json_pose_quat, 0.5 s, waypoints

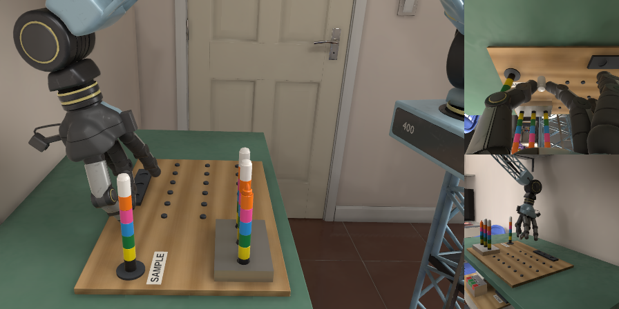R 724 -5 87, -27 4 -96, -23 -97 3, 13, tips 0 -19 176, 30 109 169, 0 16 178, -30 108 169. Camera 679 599 425, -20 -90 -39, -98 21 3
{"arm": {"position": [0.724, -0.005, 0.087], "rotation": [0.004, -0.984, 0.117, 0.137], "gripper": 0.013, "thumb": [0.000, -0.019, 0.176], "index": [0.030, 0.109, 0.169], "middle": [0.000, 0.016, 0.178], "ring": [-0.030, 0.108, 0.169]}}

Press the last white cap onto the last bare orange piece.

{"arm": {"position": [0.646, 0.007, 0.137], "rotation": [-0.021, -0.989, -0.038, 0.139], "gripper": 0.000, "thumb": [0.000, -0.012, 0.173], "index": [0.030, 0.097, 0.175], "middle": [0.000, 0.006, 0.174], "ring": [-0.030, 0.099, 0.175]}}
